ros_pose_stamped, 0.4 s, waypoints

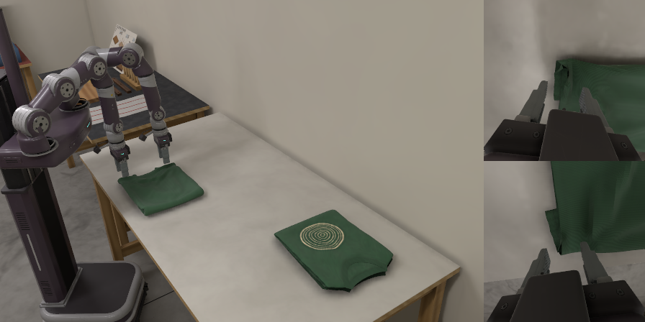R 251 83 61, -1 -1 -100, 59 -81 0, 54. L 420 190 61, 1 -5 -100, 46 -88 4, 56. Base. Camera 922 -1722 1137, -7 86 -50, 100 4 -6
right_pose: {position: {x: 0.2512, y: 0.0832, z: 0.0610}, orientation: {x: 0.950, y: 0.311, z: -0.005, w: 0.004}}
right_gripper: {position: 0.0541}
left_pose: {position: {x: 0.4195, y: 0.1904, z: 0.0615}, orientation: {x: 0.971, y: 0.239, z: -0.001, w: 0.023}}
left_gripper: {position: 0.0564}
base: {forward: 0.0000, left: 0.0000, turn_left: 0.000}

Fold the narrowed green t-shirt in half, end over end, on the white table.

right_pose: {position: {x: 0.2517, y: 0.0880, z: 0.0232}, orientation: {x: 0.949, y: 0.311, z: 0.019, w: 0.047}}
left_pose: {position: {x: 0.4167, y: 0.1854, z: 0.0237}, orientation: {x: 0.968, y: 0.245, z: 0.010, w: 0.049}}
base: {forward: 0.0001, left: -0.0001, turn_left: 0.000}
